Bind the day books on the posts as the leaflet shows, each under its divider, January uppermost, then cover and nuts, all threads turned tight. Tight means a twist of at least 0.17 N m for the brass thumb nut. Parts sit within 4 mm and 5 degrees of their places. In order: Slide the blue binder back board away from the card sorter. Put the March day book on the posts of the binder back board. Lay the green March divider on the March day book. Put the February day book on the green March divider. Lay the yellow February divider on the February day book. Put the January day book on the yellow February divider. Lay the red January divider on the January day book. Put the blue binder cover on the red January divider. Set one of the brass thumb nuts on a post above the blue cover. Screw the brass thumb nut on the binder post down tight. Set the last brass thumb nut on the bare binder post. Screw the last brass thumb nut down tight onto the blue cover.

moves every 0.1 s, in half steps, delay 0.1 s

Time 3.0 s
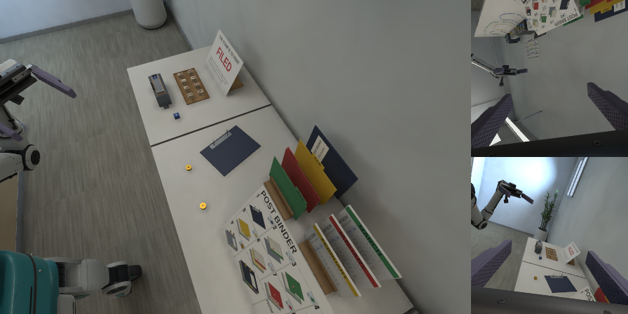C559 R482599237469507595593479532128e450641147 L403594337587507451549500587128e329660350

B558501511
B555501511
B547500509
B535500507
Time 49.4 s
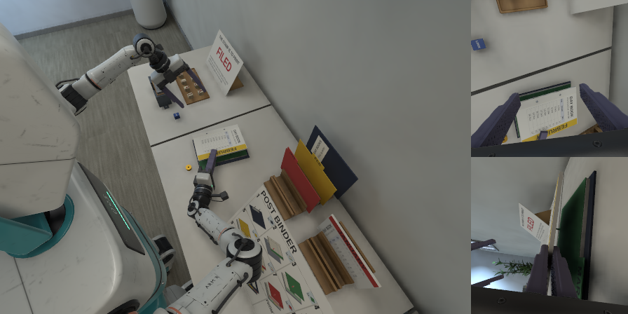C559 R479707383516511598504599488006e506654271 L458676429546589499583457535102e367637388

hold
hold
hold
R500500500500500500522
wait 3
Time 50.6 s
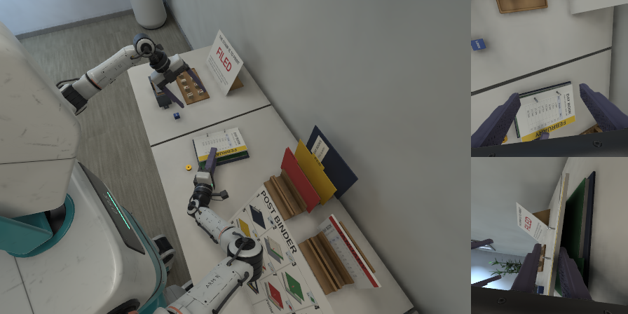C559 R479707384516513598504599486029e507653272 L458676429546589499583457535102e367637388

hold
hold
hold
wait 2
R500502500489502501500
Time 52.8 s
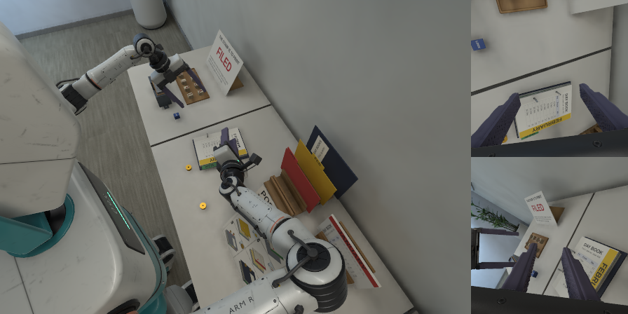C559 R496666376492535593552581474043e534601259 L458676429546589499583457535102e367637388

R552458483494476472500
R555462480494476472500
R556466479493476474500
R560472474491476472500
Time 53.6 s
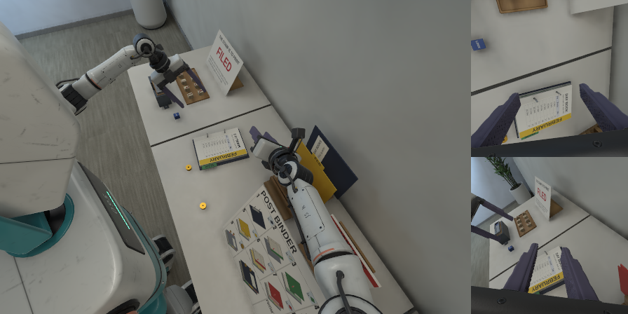C559 R521651366477550583587550494040e539592239 L458676429546589499583457535102e367637388

R567492459487478474500
R568494457487476474500
R572500453487476474500
R573502451487478474500
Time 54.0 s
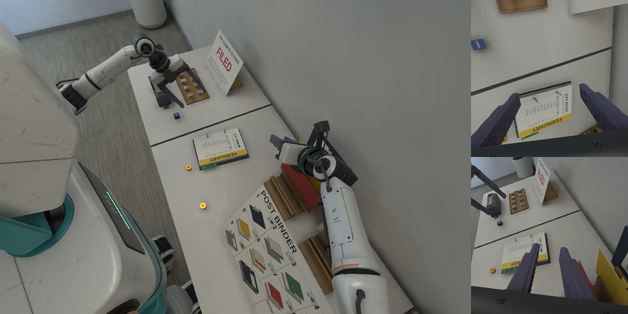C559 R537649357474562574595531507035e539593234 L458676429546589499583457535102e367637388

R574506450485478475500
R579512448485476475500
R581516445485476475500e498496522
R584524442483478476500
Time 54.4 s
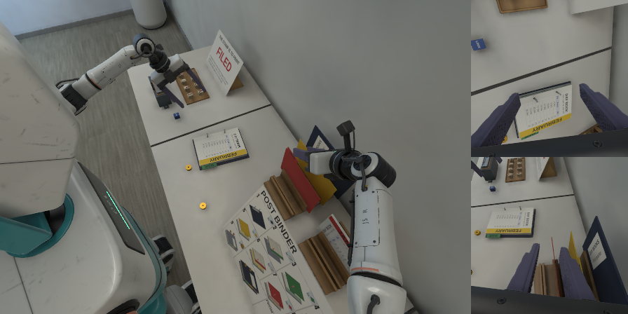C559 R553651346475574562597514522035e539594235 L458676429546589499583457535102e367637388

R583528446482478478500
R571538457484480482500
R551542472487484487500
R529530487494492492500
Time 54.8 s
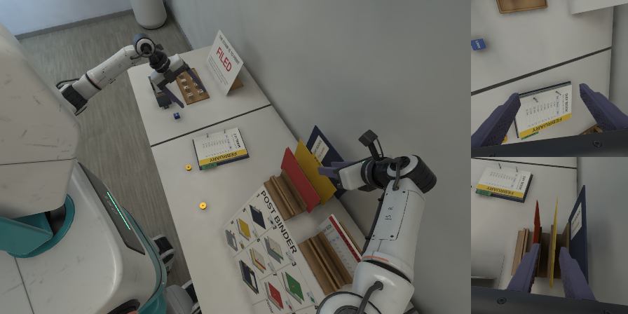C559 R571657334478584549593502537035e539596242 L458676429546589499583457535102e367637388

hold
hold
R500500500
R500504500
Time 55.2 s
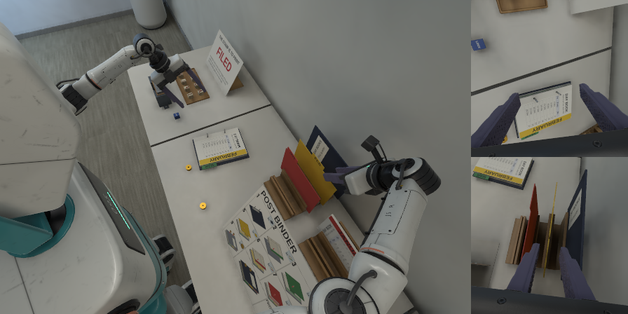C559 R574660332479586546591500541035e538598246 L458676429546589499583457535102e367637388

R497520510
R492536519500500500493
R490542525
R491540524500500500486
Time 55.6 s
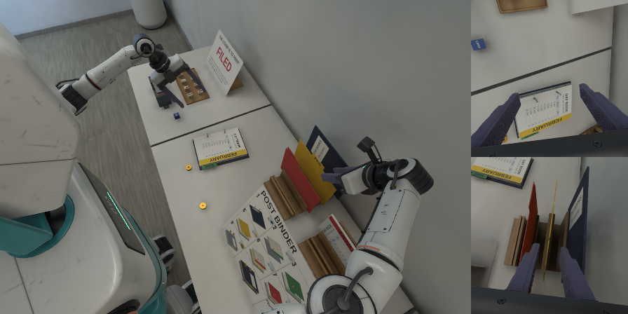C559 R574665334480586546591500541035e538600247 L458676429546589499583457535102e367637388

R491540521
R492536519
R497520510
R497506503
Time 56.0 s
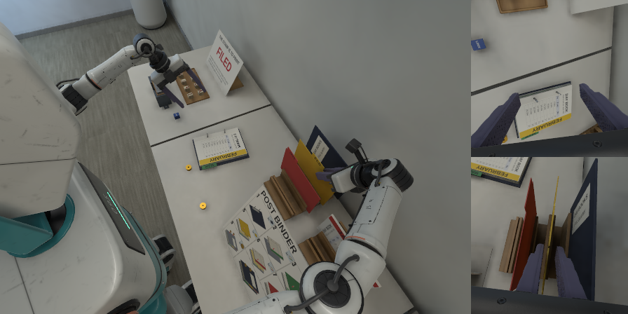C559 R572673339479586546591500541021e537605252 L458676429546589499583457535102e367637388

hold
R500500500500502500479
hold
hold
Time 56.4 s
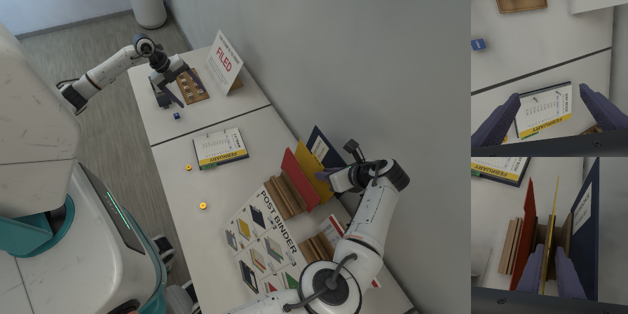C559 R571674340480586546592500540021e537605252 L458676429546589499583457535102e367637388

hold
hold
hold
R500470500
R502438501
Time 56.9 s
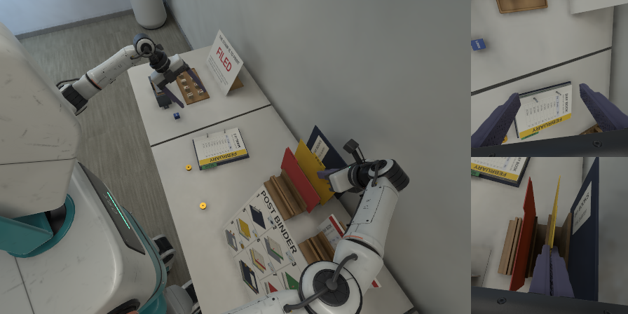C559 R571674340480586546592500540001e537605252 L458676429546589499583457535102e367637388

R502416504502504501500
R501406508503512505500
R496400515507520511500e497450487
R491400521510526516500
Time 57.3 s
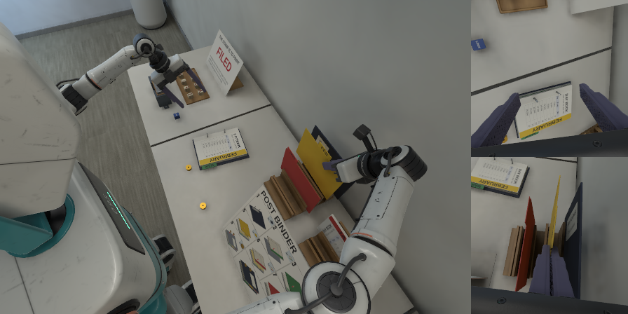C559 R572657341480586548593501536001e537597251 L458676429546589499583457535102e367637388

R480412528513528519500
R471426533513528519500
R460440537515528520500
R450452539516526521500
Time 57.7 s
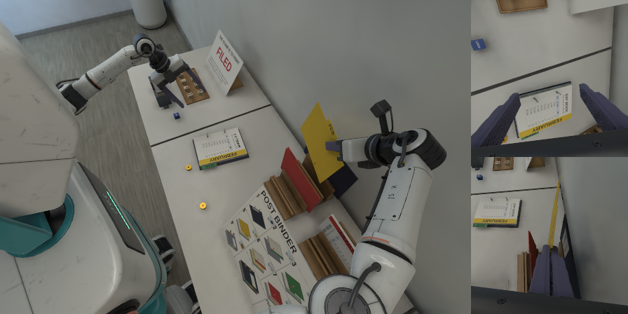C559 R567638346481579559598511517001e536589246 L458676429546589499583457535102e367637388

R443470539517524524500
R436482541518524525500
R430496541518524525500e503496471
R426506540518522525500e502496478
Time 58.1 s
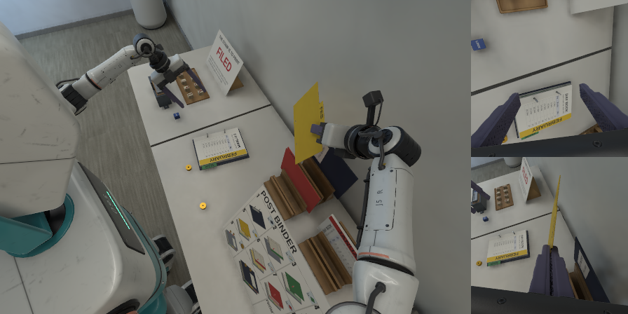C559 R555631355481567572596527500001e537586238 L458676429546589499583457535102e367637388

R423518541518520525500
R422526539518520525500
R420536538518520525500
R420540535518520525500
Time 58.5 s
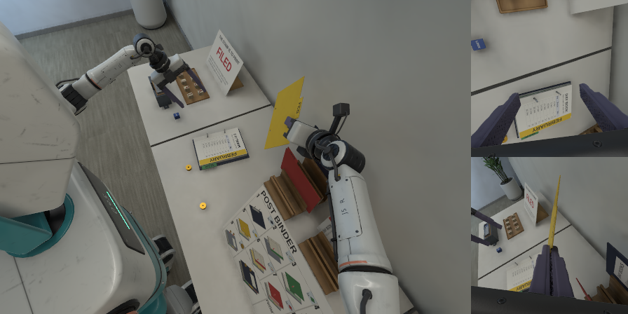C559 R540633363482555581590543490001e538586235 L458676429546589499583457535102e367637388

R420546535517520527500
R422550532517520527500
R425556529515520525500
R429558527514520527500
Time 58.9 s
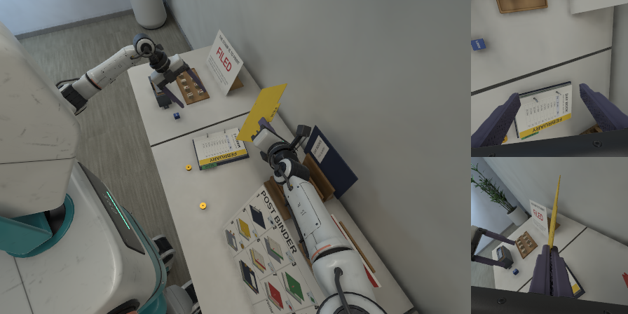C559 R520644371487539591575564483001e537587242 L458676429546589499583457535102e367637388

R432562527514520527500
R433564525514522527500
R435566522514522527500
R440568520514522527500
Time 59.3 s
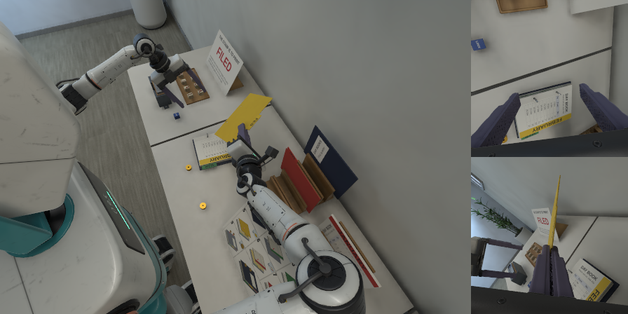C559 R505658377495528596557580480001e535598256 L458676429546589499583457535102e367637388

R442570517514522527500
R443572516513522526500e462610544
R446574515511522527500e452606540
R450576514511522527500e443602536
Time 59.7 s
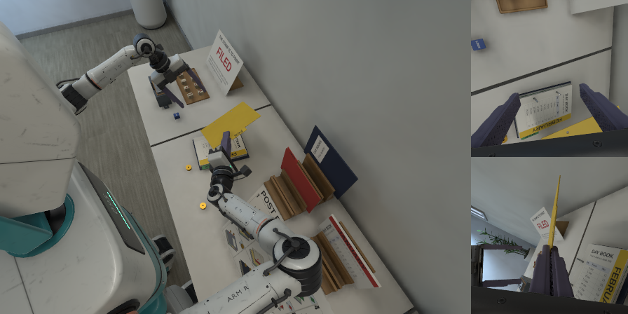C559 R492674381507518598536591481001e529621266 L458676429546589499583457535102e367637388

R456580510511522527500
R458584507510520526500
R468584505507516523500
R477574502505512517500e440560510
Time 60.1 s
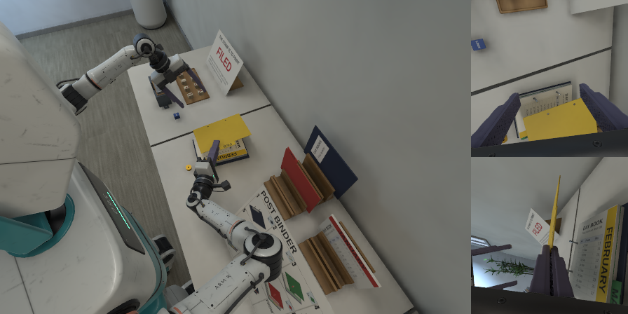C559 R482692383519513597513598484001e514644272 L458676429546589499583457535102e367637388

R489546501504508508500
R496516499500502503500
hold
hold
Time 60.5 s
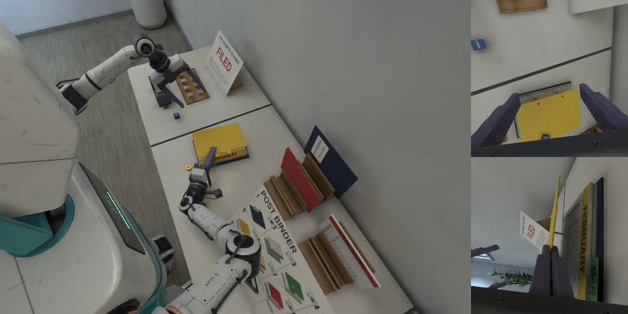C559 R478702384524512596504599487001e506653273 L458676429546589499583457535102e367637388

R502504501
R503510503498502499500
R502514501
R500514500
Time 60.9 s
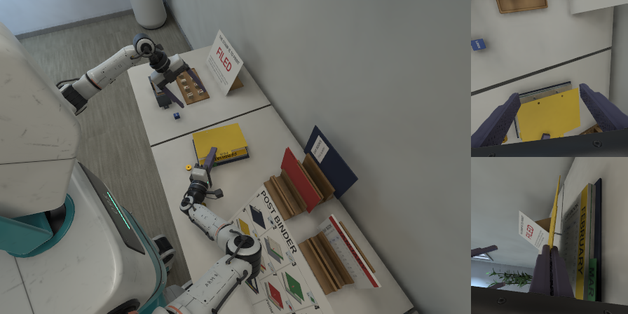C559 R479703384525513596504599486001e505653273 L458676429546589499583457535102e367637388

R500516500
R498518499
R498516499
R498514499
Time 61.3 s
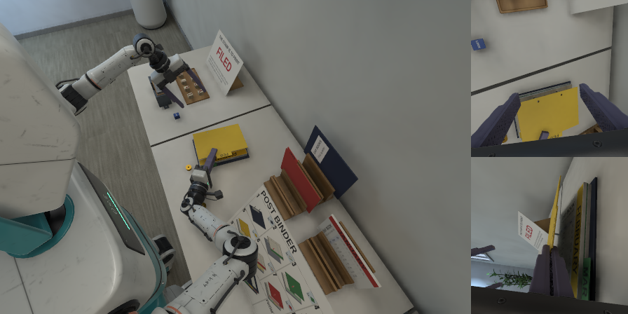C559 R479705384525511596505599487001e503655273 L458676429546589499583457535102e367637388

hold
hold
R500500500
R498490499
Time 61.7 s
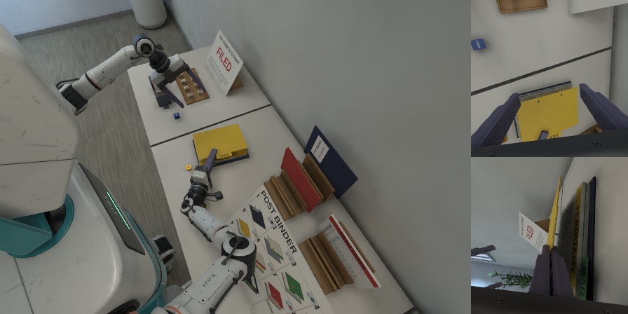C559 R479706384525510596504599488001e503656273 L458676429546589499583457535102e367637388

R498482499
R502476501
R502484501
hold
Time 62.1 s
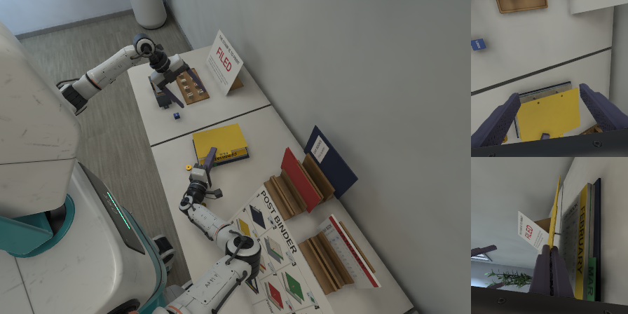C559 R479702384525513596504599485001e506653273 L458676429546589499583457535102e367637388

hold
R500506500
R497512500503500500500
R497514500
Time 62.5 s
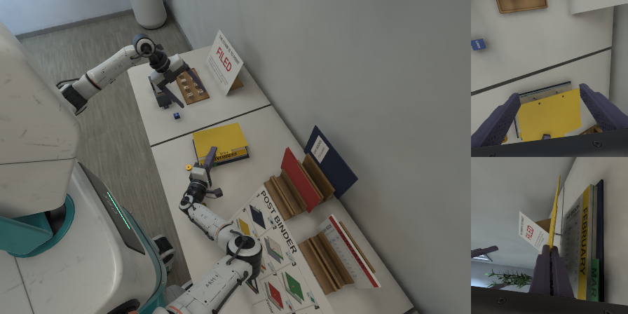C559 R479702384525513596504599485001e506653273 L458676429546589499583457535102e367637388

R500514500
R500516500e493502505
R498518499
R500516500
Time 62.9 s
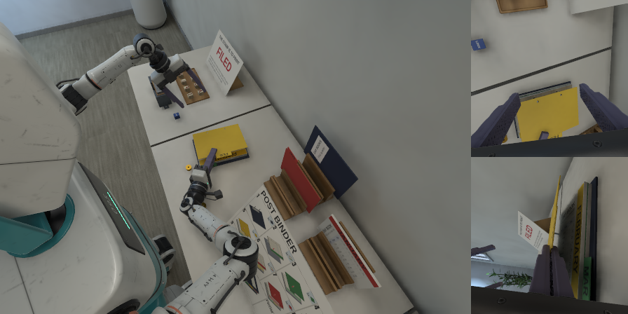C559 R479705384525512596504599487001e504655273 L458676429546589499583457535102e367637388

hold
R500500503497500500500
hold
hold
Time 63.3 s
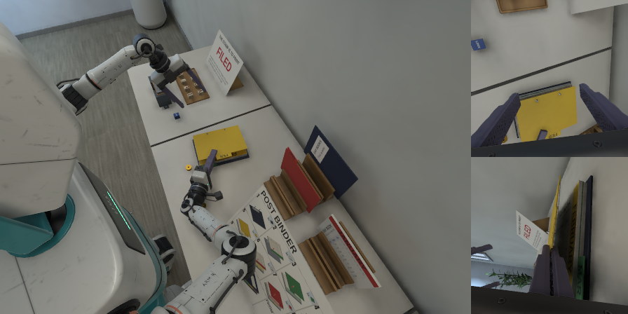C559 R479707384525512596504599486001e503655273 L458676429546589499583457535102e367637388

R500500500500500500518
hold
hold
hold
hold
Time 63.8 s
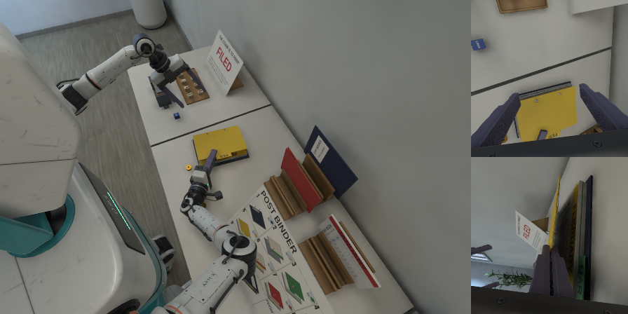C559 R479707384525513596504599486004e503655273 L458676429546589499583457535102e367637388

hold
R500500500500500500517
hold
hold
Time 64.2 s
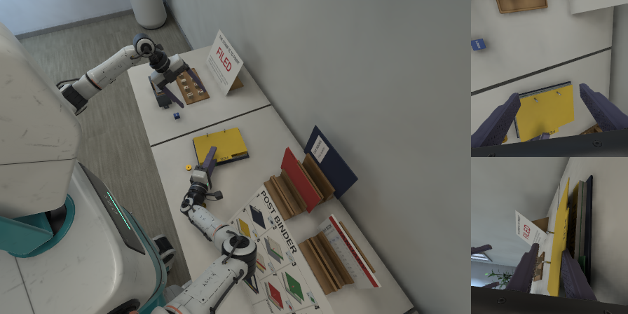C559 R479707384525513596504599486036e503655273 L458676429546589499583457535102e367637388

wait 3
R500500500489500501500
R500502497477500507500
R498502490470500509500
R495500478467500509500
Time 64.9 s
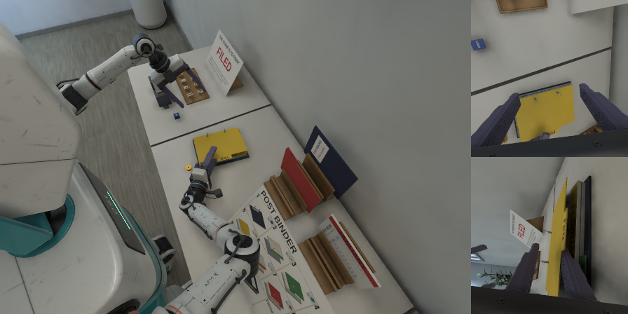C559 R479707384525521594502597478036e506653273 L458676429546589499583457535102e367637388

R490482461472498506500e541454497
R492462452483496502500e546450491
R512436479497490495500
R535414511507486485500
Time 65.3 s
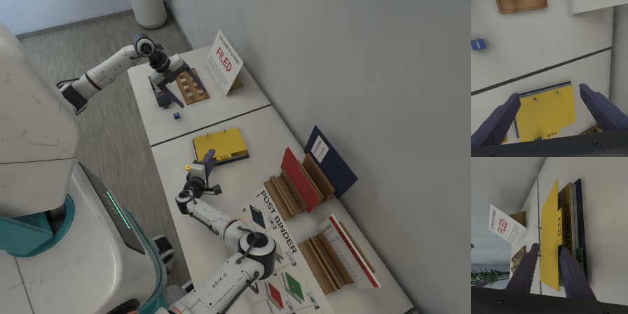C559 R477703376522540589499591459036e514644273 L458676429546589499583457535102e367637388

R551406526511484480500
R556408523511482478500e545430480
R564412513509480476500e547420471
R567416506506480474500e546422460
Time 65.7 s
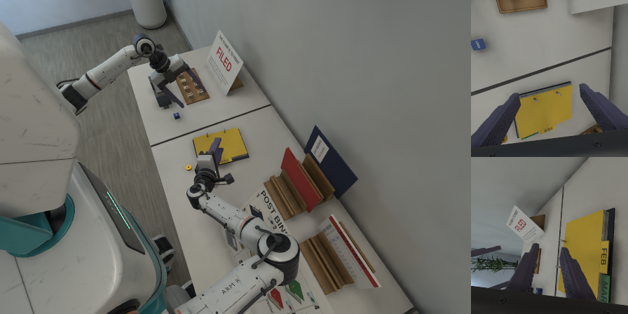C559 R487684379516532593516592465036e524630269 L458676429546589499583457535102e367637388

R571420496504480473500e543422450
R573426487501478473500e538422443
R576432477498478470500e535424435
R578436468496480471500e527428429
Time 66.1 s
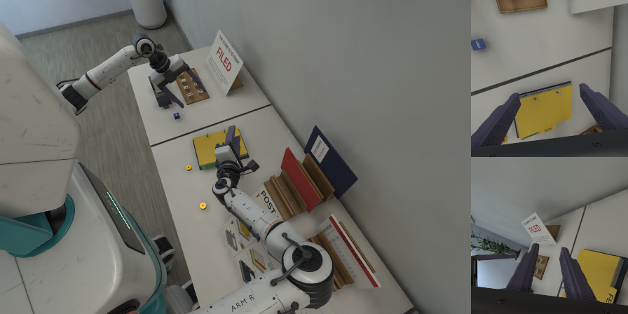C559 R502666379507527596539588473036e534612259 L458676429546589499583457535102e367637388

R577444459496480471500e521434424
R576450454494478469500e515448422
R577456447491478470500
R578460442490480471500
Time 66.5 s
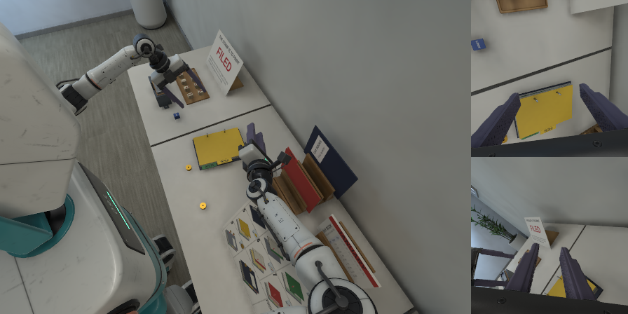C559 R519654370498530596562575478036e539598242 L458676429546589499583457535102e367637388

R576468435489480473500
R574472431487480471500
R572478427487480471500
R570482423486480473497
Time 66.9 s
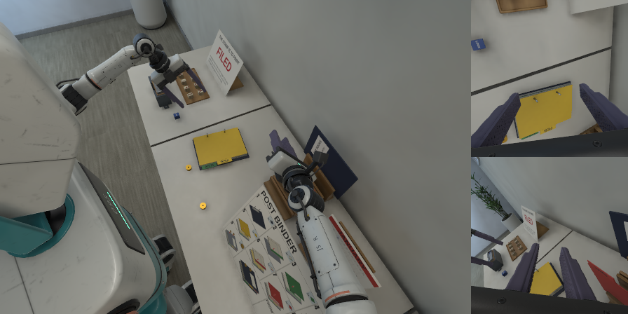C559 R536646356491539592580557483036e540595224 L458676429546589499583457535102e367637388

R568488419487480474500
R567492418486480476500
R565500414485480475500
R564502412485480475500
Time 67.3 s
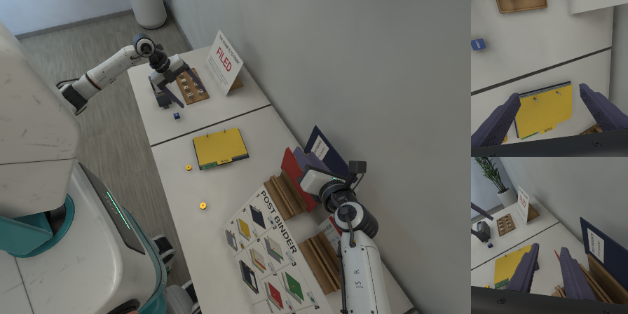C559 R552643339487549586592539492035e539598210 L458676429546589499583457535102e367637388

R562506411485480477500e491496472
R559510409484478479500
R556514409484478479500
R555520408482480480500
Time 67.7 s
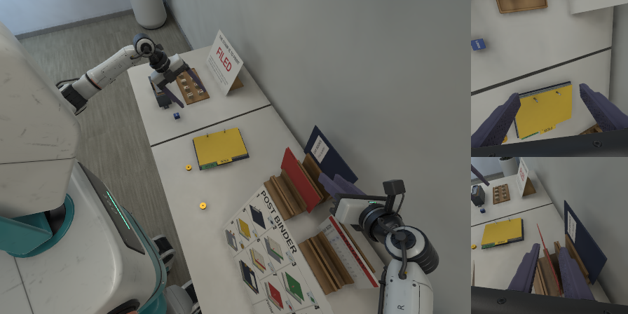C559 R566644319484561578598521504033e537598203 L458676429546589499583457535102e367637388

R553526406482480480500
R550530404481478482500
R546536406481478482500e500496500
R543540406481478485500
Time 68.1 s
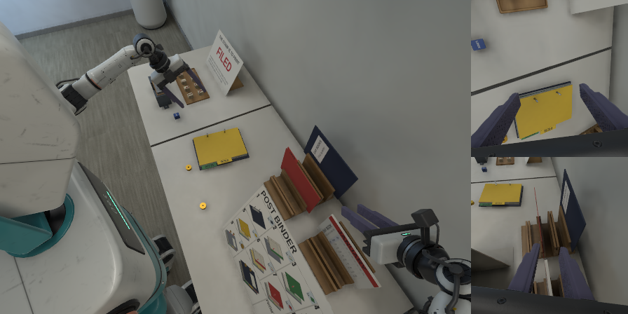C559 R577649298483573566598507518033e536599200 L458676429546589499583457535102e367637388

R539546408480478486500
R535554413482478488500
R525560428482480490500
R515558447485484493500
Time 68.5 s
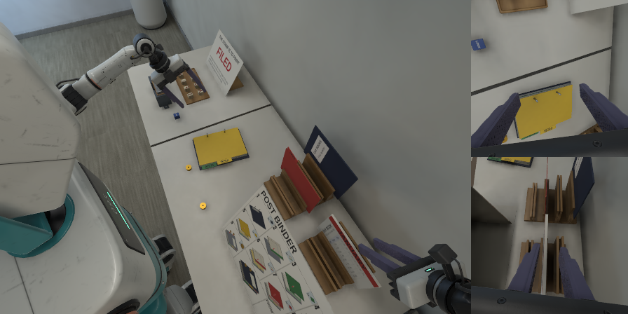C559 R586659278481582553594500533033e536600201 L458676429546589499583457535102e367637388

R506536474
R504512493496498499500
hold
hold
